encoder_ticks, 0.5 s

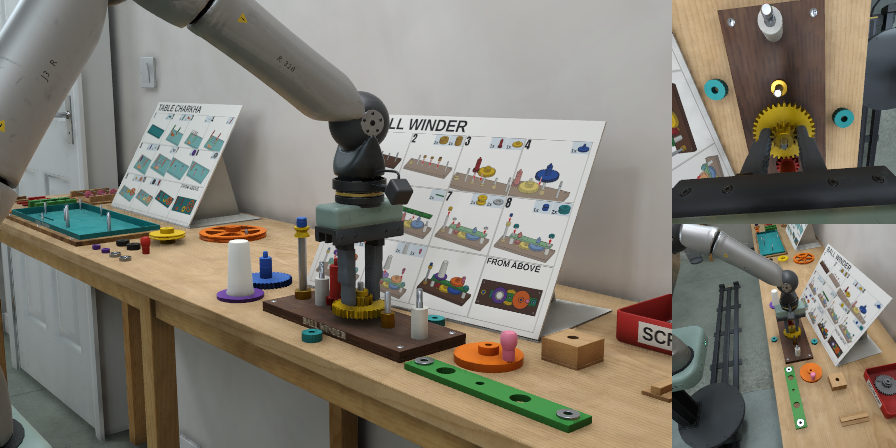R joints -16 30 -21 99 13 54 79, 562 -3 47, 0 0 -100, -100 -1 0, 30. Torso joints 391. Base. Camera -97 -842 328, 59 79 -17, 80 -60 -1
1870,2385,1810,3176,2191,2657,2951,30,391,0,0,2048

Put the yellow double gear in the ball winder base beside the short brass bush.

1869,2384,1808,3175,2191,2659,2956,44,391,0,0,2048
